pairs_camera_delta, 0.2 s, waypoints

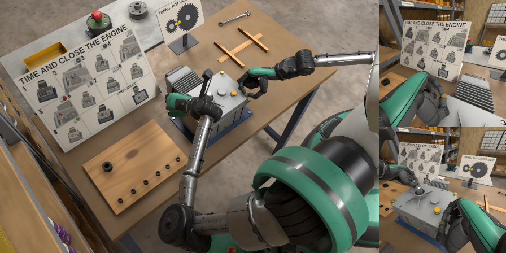R 193 -107 1127, -39 77 51, -71 -60 36, 1, tips 18 35 106, 19 58 108, 6 44 69, -10 40 61, -21 39 55. L -29 -91 1118, 10 -8 99, 98 15 -8, 1, tips 17 -35 106, 18 -58 108, 6 -44 69, -10 -40 61, -21 -40 55. Base. Camera 1926, 0 -50 -87

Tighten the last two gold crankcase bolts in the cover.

R: position x=+0 y=+2 z=+2 rotation rx=+0.0 ry=+8.7 rz=+15.0 grip=-1 thumb thumb_x=+1 thumb_y=+15 thumb_z=-9 index index_x=+3 index_y=-17 index_z=-11 middle middle_x=+0 middle_y=+0 middle_z=-3 ring ring_x=+0 ring_y=+0 ring_z=-2 little little_x=+0 little_y=+0 little_z=-1 | L: position x=+2 y=-1 z=+1 rotation rx=-0.1 ry=+9.1 rz=+15.6 grip=-1 thumb thumb_x=+3 thumb_y=-17 thumb_z=-10 index index_x=+5 index_y=+19 index_z=-13 middle middle_x=+0 middle_y=+0 middle_z=-2 ring ring_x=+0 ring_y=+0 ring_z=-2 little little_x=+0 little_y=+0 little_z=-2 | base forward=+0 left=+0 turn_left=+0.0
